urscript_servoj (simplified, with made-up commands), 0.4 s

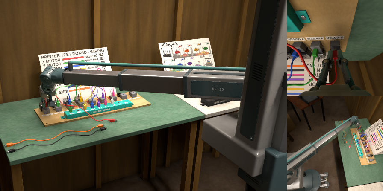R joints -38 83 271 270 -22 -61 45, 945 606 872, 50 -2 -87, 1 100 -2, 13. Torso joints 708. Base. Camera -798 1046 1691, 79 -47 -40, -49 -87 4
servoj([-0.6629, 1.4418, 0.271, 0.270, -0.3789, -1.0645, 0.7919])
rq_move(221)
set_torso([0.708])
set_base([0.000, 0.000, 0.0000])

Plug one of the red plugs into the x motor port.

servoj([-0.6624, 1.4236, 0.273, 0.272, -0.3801, -1.0517, 0.7973])
rq_move(255)
